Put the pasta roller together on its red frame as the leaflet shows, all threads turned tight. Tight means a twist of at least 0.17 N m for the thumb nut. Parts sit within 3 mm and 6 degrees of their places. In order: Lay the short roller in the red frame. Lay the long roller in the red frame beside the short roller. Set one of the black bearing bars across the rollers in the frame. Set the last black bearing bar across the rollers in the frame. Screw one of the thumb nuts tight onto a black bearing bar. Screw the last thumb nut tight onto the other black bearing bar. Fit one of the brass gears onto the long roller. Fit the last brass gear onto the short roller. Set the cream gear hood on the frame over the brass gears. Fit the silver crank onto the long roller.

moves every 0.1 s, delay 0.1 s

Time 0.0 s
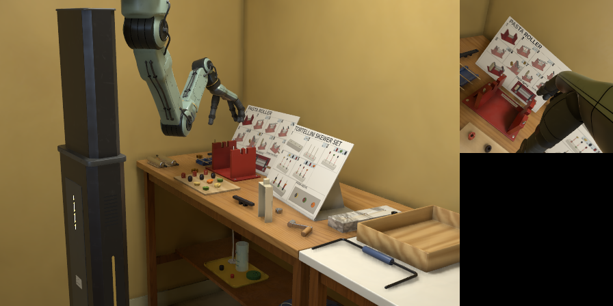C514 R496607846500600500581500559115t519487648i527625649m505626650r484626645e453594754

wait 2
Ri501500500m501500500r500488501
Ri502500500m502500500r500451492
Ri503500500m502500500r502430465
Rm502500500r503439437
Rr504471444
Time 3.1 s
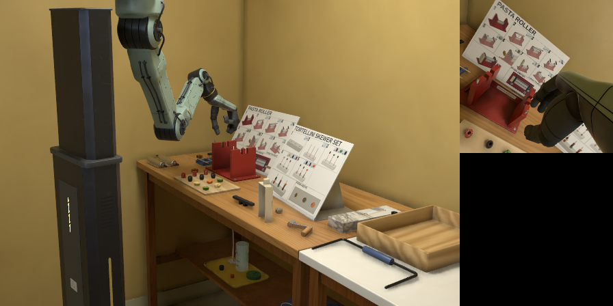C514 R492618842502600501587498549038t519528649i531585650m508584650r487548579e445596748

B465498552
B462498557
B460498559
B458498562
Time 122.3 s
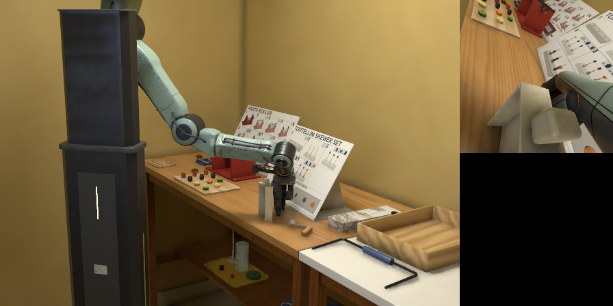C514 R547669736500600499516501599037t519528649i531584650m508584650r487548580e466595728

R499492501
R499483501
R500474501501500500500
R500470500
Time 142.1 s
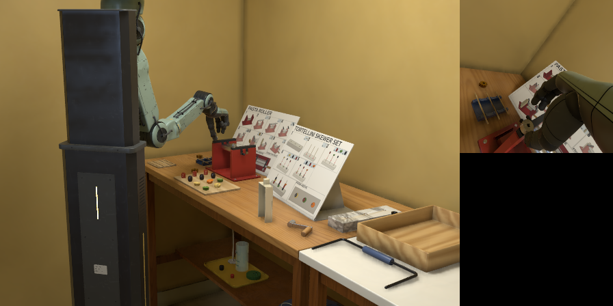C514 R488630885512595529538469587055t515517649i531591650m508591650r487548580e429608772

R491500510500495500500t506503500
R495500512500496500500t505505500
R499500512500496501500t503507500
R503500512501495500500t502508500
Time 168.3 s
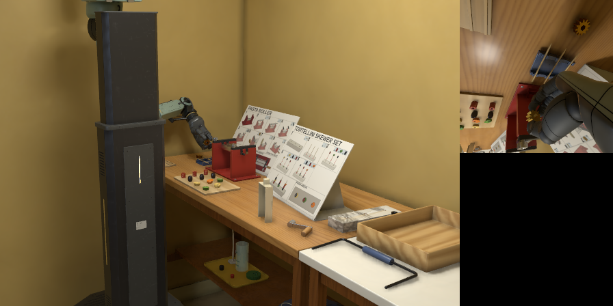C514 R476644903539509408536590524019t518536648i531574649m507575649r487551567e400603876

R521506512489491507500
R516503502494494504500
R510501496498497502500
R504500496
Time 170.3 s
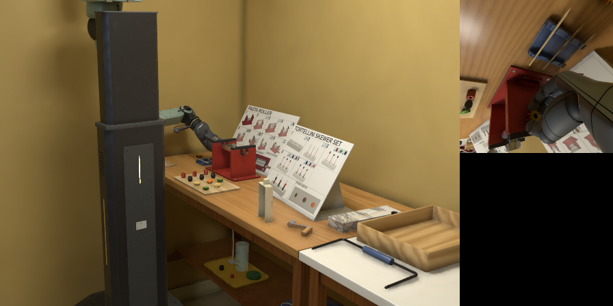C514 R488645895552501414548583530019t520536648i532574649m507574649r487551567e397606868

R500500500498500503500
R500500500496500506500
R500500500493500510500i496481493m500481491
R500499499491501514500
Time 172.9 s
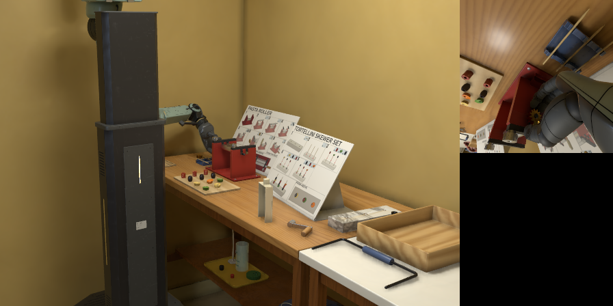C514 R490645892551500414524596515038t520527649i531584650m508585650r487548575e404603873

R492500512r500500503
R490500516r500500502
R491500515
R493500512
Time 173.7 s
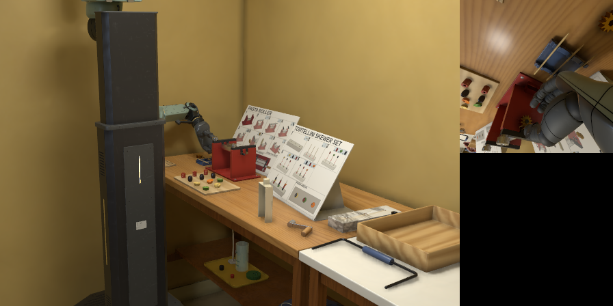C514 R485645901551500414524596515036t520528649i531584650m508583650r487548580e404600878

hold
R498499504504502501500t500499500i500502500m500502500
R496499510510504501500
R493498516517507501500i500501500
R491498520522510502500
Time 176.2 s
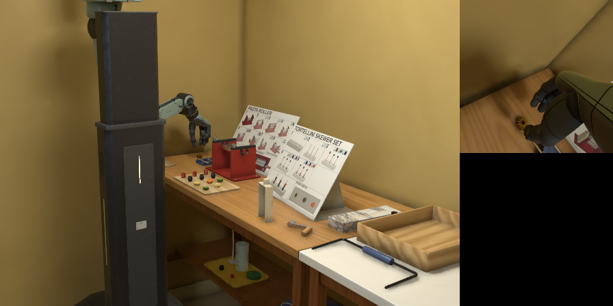C514 R464654944500600500561500579039t520527649i531585650m508585650r487548580e392611855

R499502500500504500500
R500504500500510500500
R500506500500515500500
R499509500500519500500
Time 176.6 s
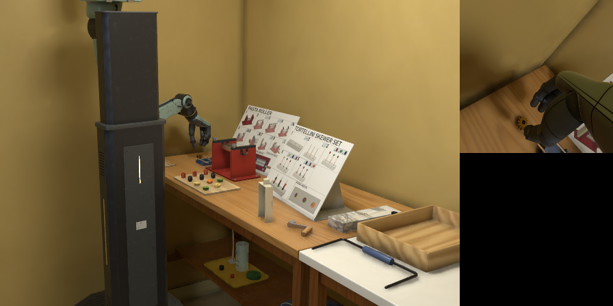C514 R464655944500600500566500575039t520527649i531585650m508585650r487548580e391611855

R499511500500522500500
R500511500500523500500
R500514501500519500500
R500516501500514499500
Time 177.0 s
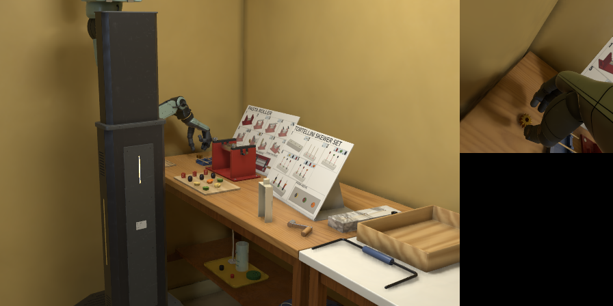C514 R464660944500600500589500546039t520527649i531585650m508585650r487548580e389611856

R500516500500508499500
R500515500500503500500
R500512500
R500509500
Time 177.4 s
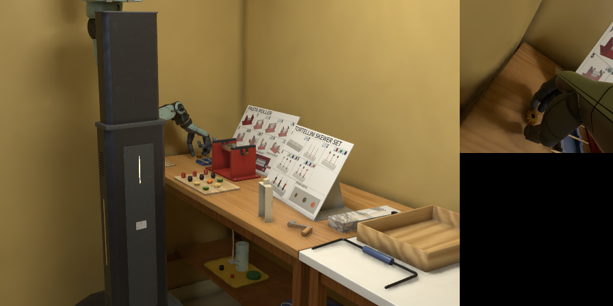C514 R464667944500600500593500537039t520527649i531585650m508585650r487548580e389610858

hold
hold
R500500500
hold
Rt500502500i500499500m500499500
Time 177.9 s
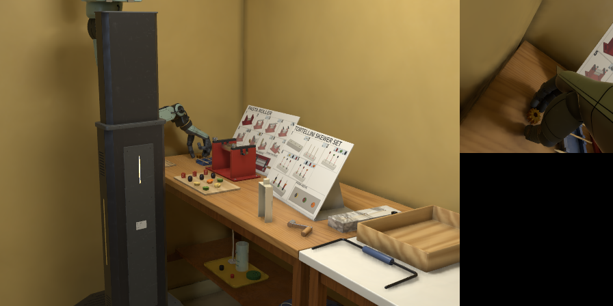C514 R464669944500600500593500537039t520527649i531585650m508585650r487548580e389610858

Rt500505500i500495500m500495500
hold
Rt499505500i500495500m500495500
Rt499504500i500495500m500495500
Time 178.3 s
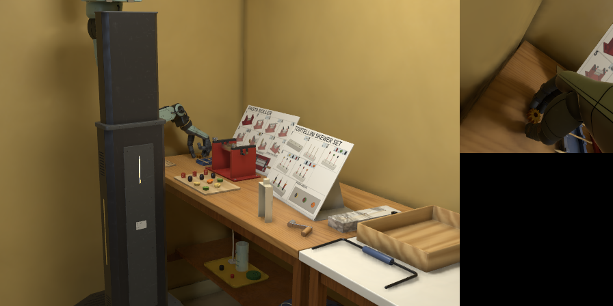C514 R464669944500600500593500537031t520531649i531581650m508582650r487548580e389610858

Rt500504500i500495500m500495500
Rt500504500i500495500m500495500
Rt501506498i499497499m500498499
Rt502521493i498491497m500492496r500501497
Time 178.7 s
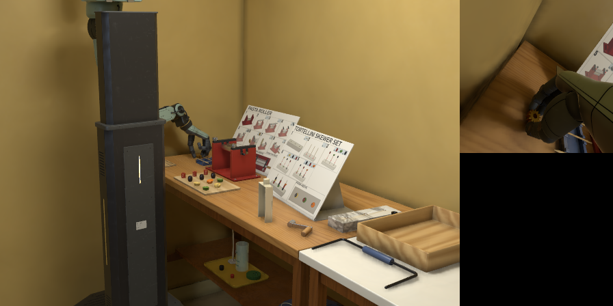C514 R464669944500600500593500537024t519534649i531576650m508577650r487548580e389610858

Rt504535486i497484494m499485493r500500496
R500498500t504537484i498481493m499483492
R500491500t504536485i498480493m499482492r500500497
R500483500499499500500r500500497
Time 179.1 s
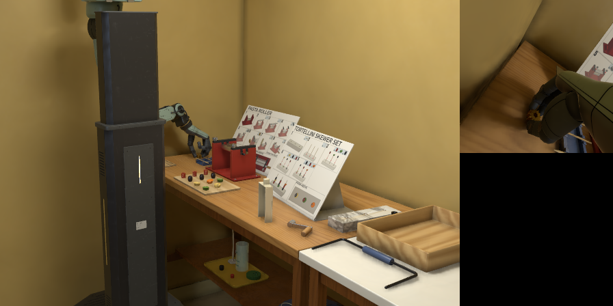C514 R464669944500600500593500537020t519538648i531576650m508577649r487548576e389610858

R502475498495497501500r500500497
R505471496490494501500r500500497
R508479494484490501500r500501497
R509490492479488502500
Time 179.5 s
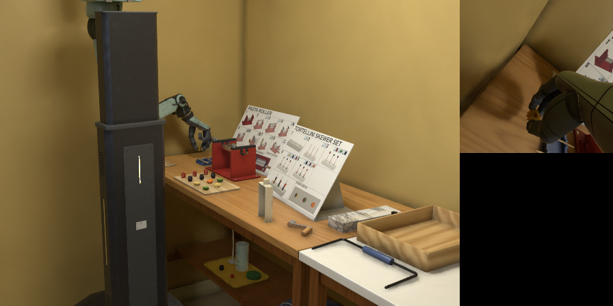C514 R465659943500600493591503541019t519538648i532576650m508576649r487549573e391610860

R510495491477487503500r500501497
R511496490477486503500
R512496486477486502500
R513495483478487502500r500501498
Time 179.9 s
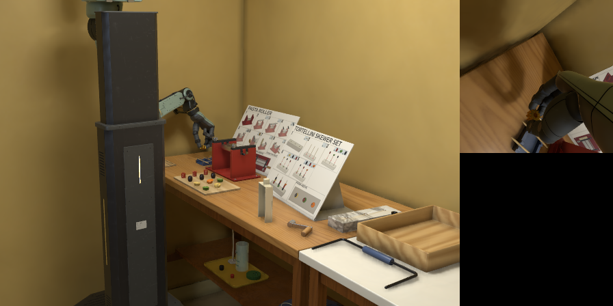C514 R470655937501590456579526556019t519538648i532576650m508576649r487550569e398605870

R514493481478487502500
R515492479478487502500
R515492479477486502500
R514492479477486502500
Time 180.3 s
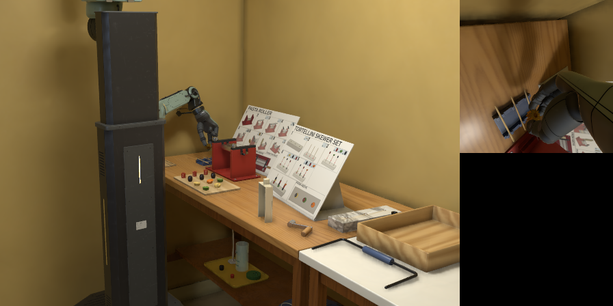C514 R476652928509573432567546558019t519538648i532576650m508576649r487551567e404601877

R513492479478487502500
R512493480478487502500
R510495483478486502500
R508496486478486502500
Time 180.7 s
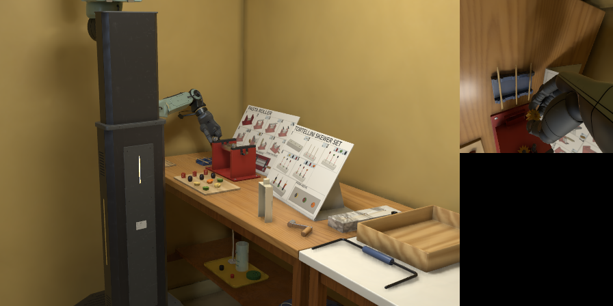C514 R483647916525543413552570549019t519538648i532576650m508576649r487551567e407598881

R505498490477486502500
R502500494478487502500
R501501495480488502500
R502501494482489501500
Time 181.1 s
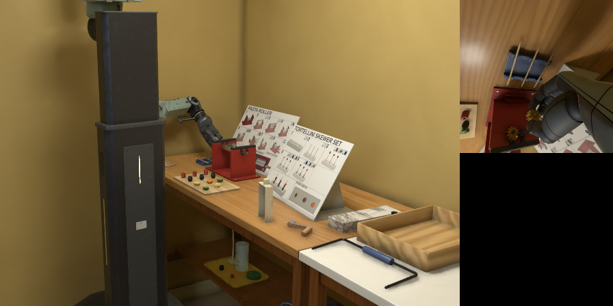C514 R486645912542514410540586532019t519538648i532576650m508576649r487551567e407597884

R503500492488492501500
R505500490494496501500
R504500492
hold
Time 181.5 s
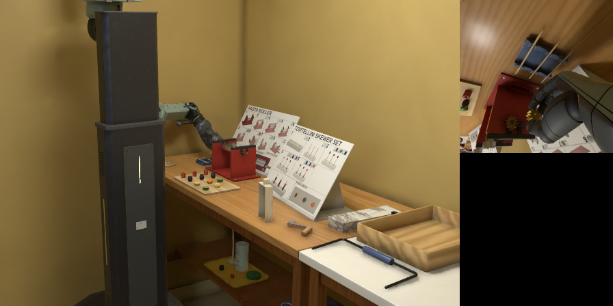C514 R488645908551500414536591521019t519538648i532576650m508576649r487551567e406597884

hold
hold
R504499493501500500500
R509499485501501501500
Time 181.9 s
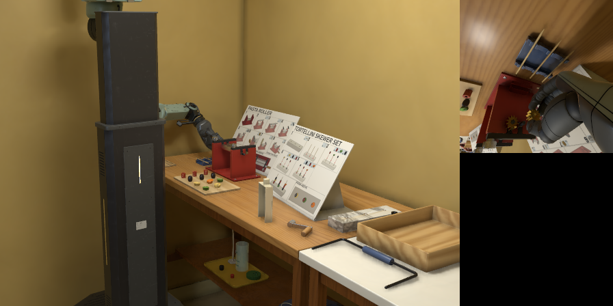C514 R488645908551500414536591522019t519538648i532576650m508576649r487551567e406598883

R511499481501501502500
R511499482501501501500t505536485i496480492r500501500
R508500485
R505500491500500500500
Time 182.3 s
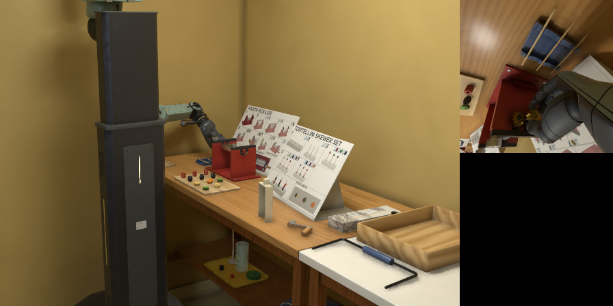C514 R492645901550503413535591523019t519538648i532576650m508576649r487551567e406600878

R502499496
hold
hold
R500500500498500502500
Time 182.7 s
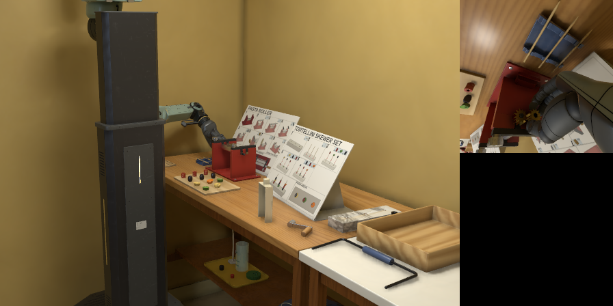C514 R494645899550503413535591523019t519537648i531576650m508576649r487552567e406600877

R500499499497500505500
R502499497498500504500
R503499495499500502500
R503499494499500501500
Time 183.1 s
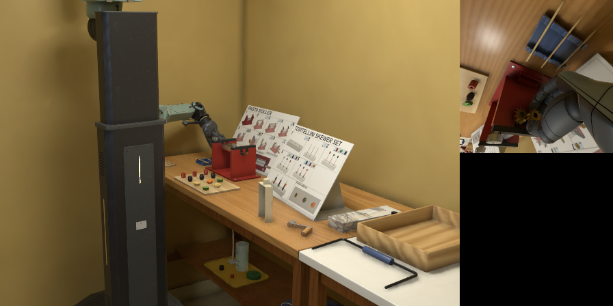C514 R494645898550503413530593520019t519537648i531576650m508576649r487552567e408600878

R503499495
R502500496
R501500497
hold
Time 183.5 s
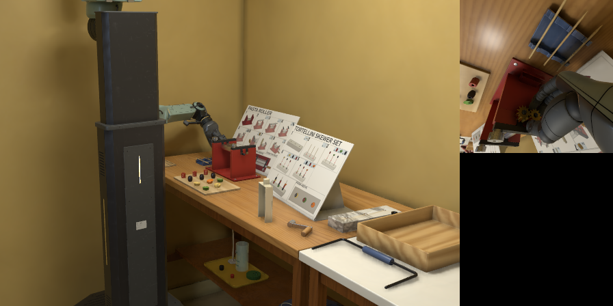C514 R495645896550502413529594519019t519537648i531576650m508576649r487552567e408600877

hold
hold
Rt503519494i498490497m500491497
Rt501500500i500499500m500499500
Rt500499500i500501500m500501500
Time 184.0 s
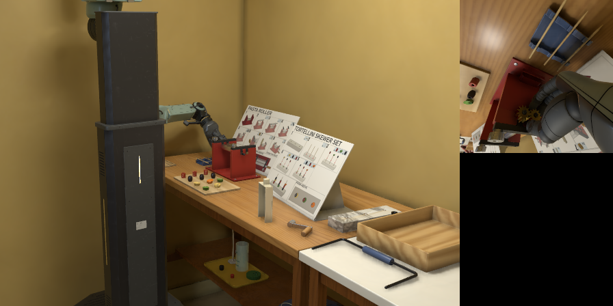C514 R496645896550502413529594519020t519537648i531576650m508576649r487552567e408600877

hold
Rt499500500i500500499m500501500
Rt500499500i500501500
Rt500495500i500504500m500504500r500500501
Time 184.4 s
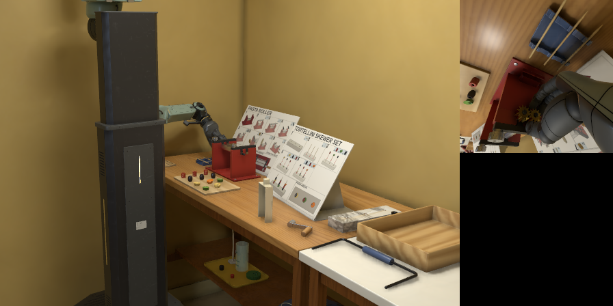C514 R496645896550502413529594519024t519535648i531578650m508578649r487552567e408600877

Rt500492500i500507500m500507500r500498506
Rt500494500m500508500r500497508
Ri500502500m500503500r500497508
R498500504m500499500r500499506
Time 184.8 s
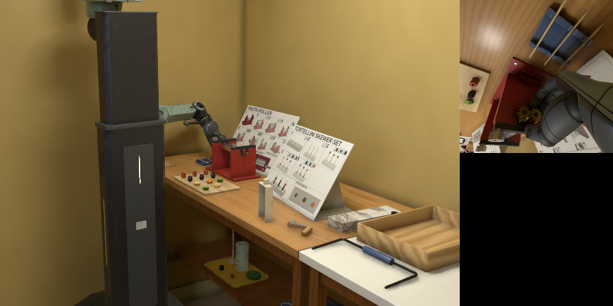C514 R496645895550502413529594519037t519529648i531584650m508585650r487550572e408600876

R493500511r500500504
R491495517503503499500r500500503
R493487519508509496500t500501500
R497480516513514493500
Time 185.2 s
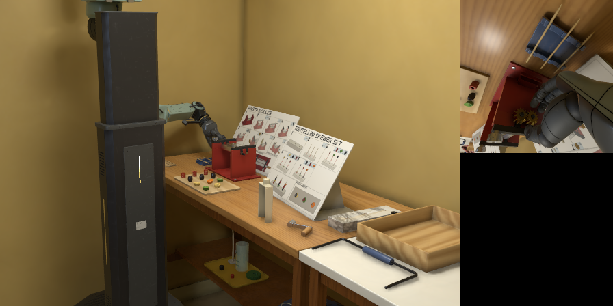C514 R493644900548504412530593521037t519528648i531584650m508584650r487548579e408599879

R503475508516516491500
R507474502517517490500
R508474499517518490500
R507476498517518490500
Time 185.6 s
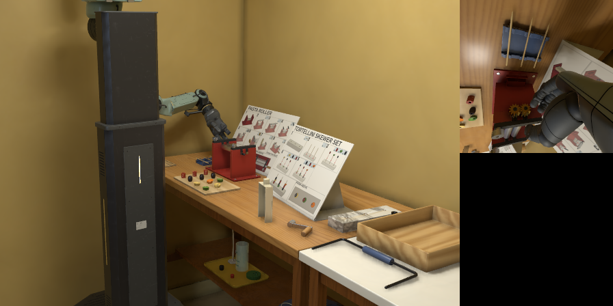C514 R493634904528519406548582531036t519529648i531584650m508584650r487548579e412596882

R507479498517518490500
R507482499517518490500
R507484498517518490500
R507486497516518490500
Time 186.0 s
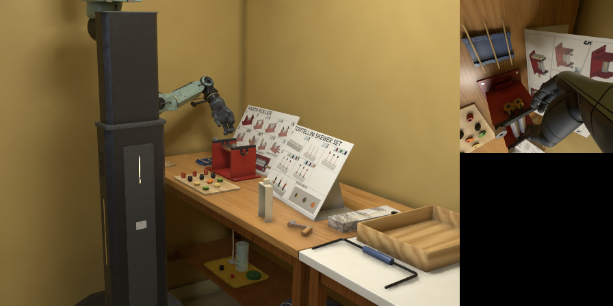C514 R495627903509539408567566535036t519529648i531584650m508584650r487548579e416594882

R506488496516518490500
R505490496516518490500
R504491496516518490500
R504491496517518490500
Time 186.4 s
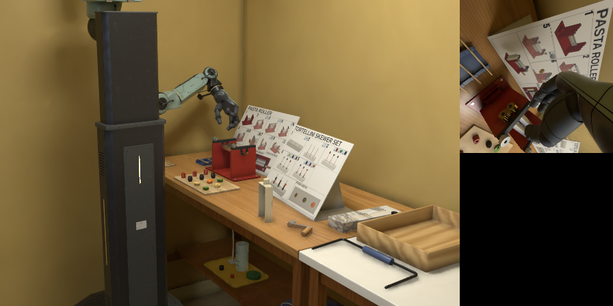C514 R497621903492564424587543526036t519529648i531584650m508584650r487548579e419594879

R503492496517517490500
R503493496516517490500
R503494495516518490500
R502495496516518490500
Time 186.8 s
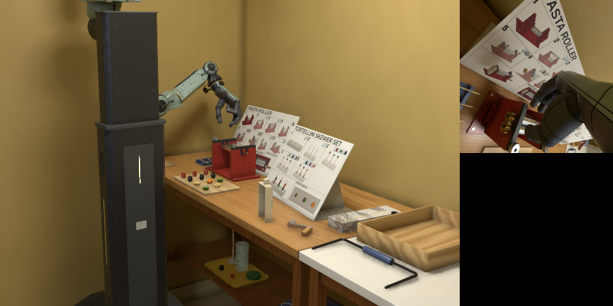C514 R499619902486583447597523509036t519529648i531584650m508584650r487548579e419596875

R501495496517518490500
R500495495517518490500
R500495495516518490500
R500497496515517491500
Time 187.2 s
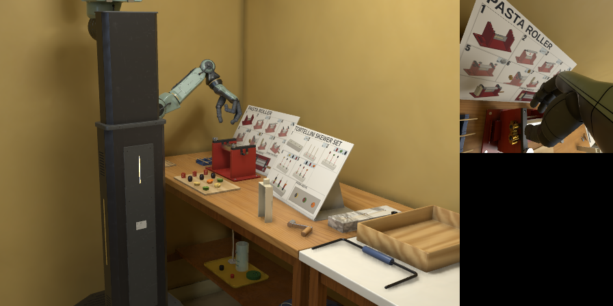C514 R499617901489596474599508486036t519529648i531584650m508584650r487548579e416599869

R500497497514515492500
R500498498511512494500
R500499498507508496500
R499499499503504498500
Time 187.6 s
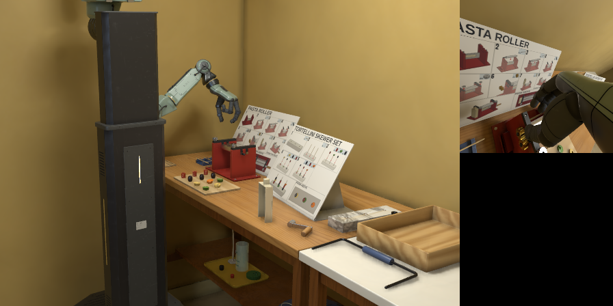C514 R500616901498600497593501464036t519529648i531584650m508584650r487548579e412602865

R500499500501501499500
hold
hold
hold
Rt500495502i499506502m500495498
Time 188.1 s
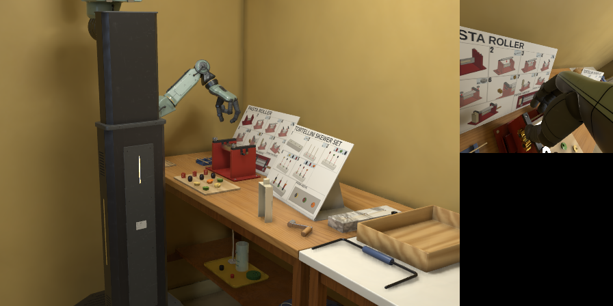C514 R500616901500600500592500461036t519529648i531584650m508584650r487548579e411603865

Rt500483503i496520503m498480484
Rt500471502i493531501m499469461
Rt501468498i494533497m500477454
Rt500474496i493522495m501490463
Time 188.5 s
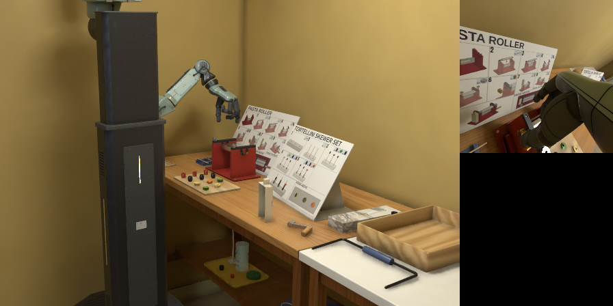C514 R500616901500600500592500461057t519507651i526609652m506557622r487548579e411603865

Ri495511497m501498477
hold
hold
Rm500500498
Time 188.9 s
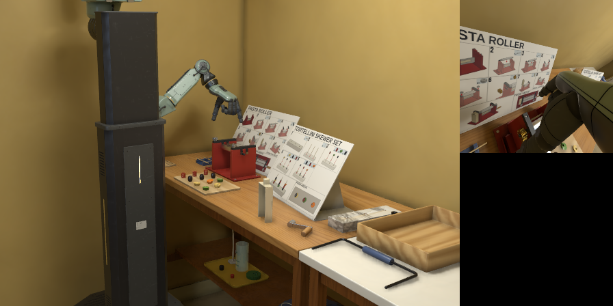C514 R500615901500600500592500461082t519488647i520626648m508552591r487548579e411603865

hold
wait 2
B498500497
B494500491
R500500499 B490500482
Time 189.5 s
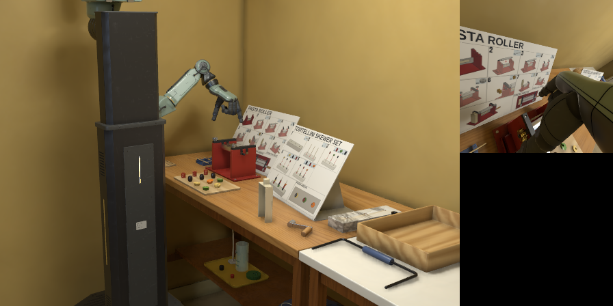C514 R500615900500600500592500460083t519487647i520625648m508552590r487548579e412603864

B485500474
B481501467
R501500498 B477501461
B473501456
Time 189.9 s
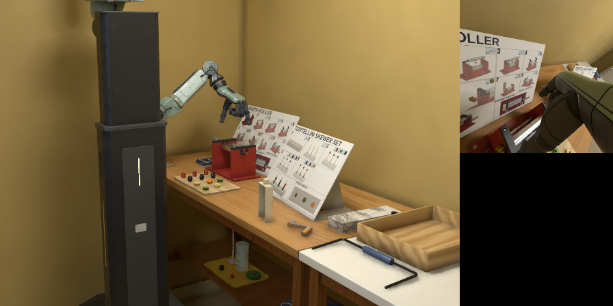C514 R511616883500600500588500452083t519487647i520625648m508552590r487548579e418603857

B470501451
B468502444
B466502440
R500500499 B463502439
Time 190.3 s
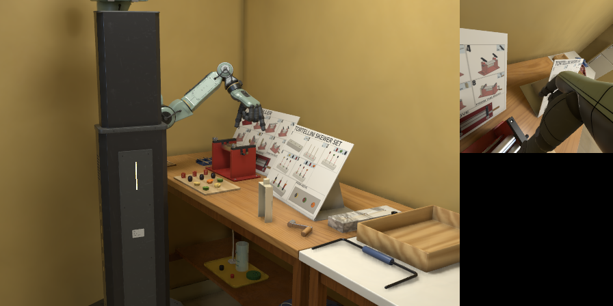C514 R527616850500600500579500438083t519487647i520625648m508552590r487548579e430603841

B462502438
B461502435
B461503434
R500499499 B462503435
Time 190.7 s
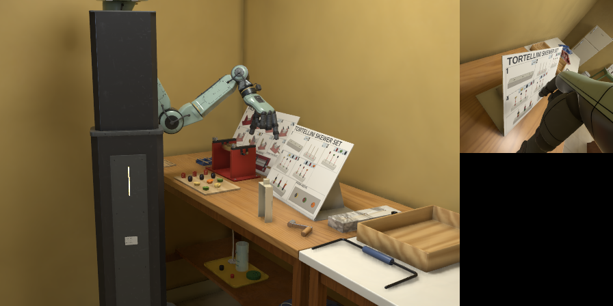C514 R538616807500600500565500424083t519487647i520625648m508552590r487548579e442603817

B463502438
B464502442
B466502443
R499500501 B468502447
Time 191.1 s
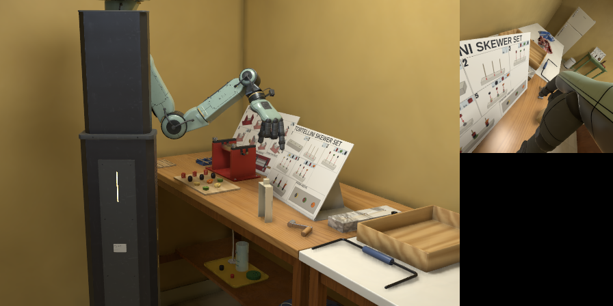C514 R541616764500600500549500413083t519487647i520625648m508552590r487548579e448603792

B471502453
B475501459
B479501466
B484501472
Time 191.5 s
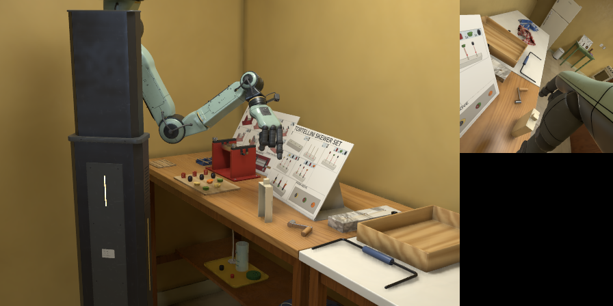C514 R537616732500600500536500407083t519487647i520625648m508552590r487548579e450603772

B488501478
R500500502 B492501486
R500500503 B496501493
hold
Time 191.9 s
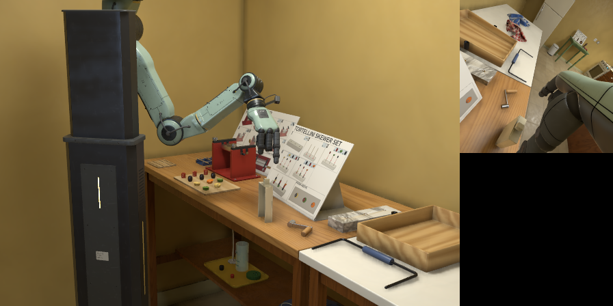C514 R535616720500600500531500405083t519487647i520625648m508552590r487548579e449603763

hold
hold
hold
hold
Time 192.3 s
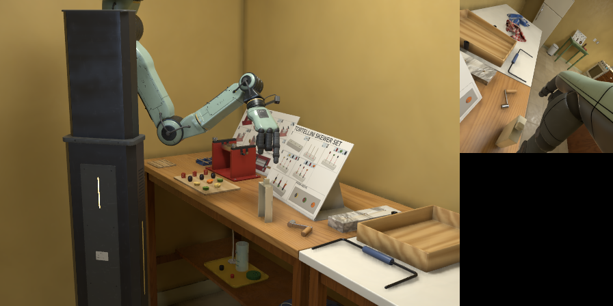C514 R535616720500600500531500405083t519487647i520625648m508552590r487548579e449603763

hold
hold
hold
hold
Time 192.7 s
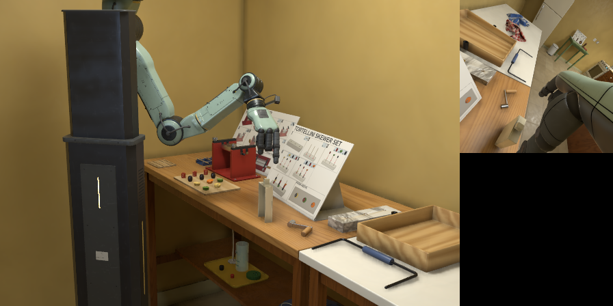C514 R535616720500600500531500405083t519487647i520625648m508552590r487548579e449603763

R500500499t500502501i499496501
R498504496500501500500t500509502i499491502
R497509494500502500500t501512501i500488501
R498512496t500513501i500488501
R499512498t500510500i500490500
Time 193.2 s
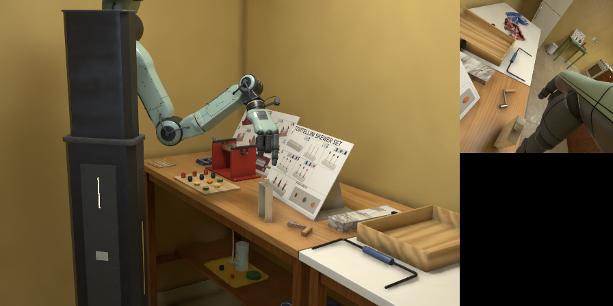C514 R534617719500600500530500405075t519492649i519619650m508552590r487548579e448603762

R500508499t500509500i500490500
Rt500510500i500489500
Rt500510500i500489500
Rt500510500i500489500
